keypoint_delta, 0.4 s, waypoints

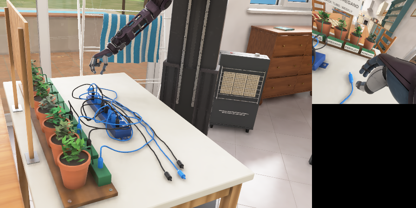R -231 452 1349, -5 94 -35, -97 -13 -21, 18, tips 13 24 104, 19 54 105, 5 54 105, -8 34 55, -18 33 50. Base. Camera 536, 4 40 92, 100 -9 0

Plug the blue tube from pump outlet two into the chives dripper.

R497507488488501500496510532t500500500r500500500l500500500
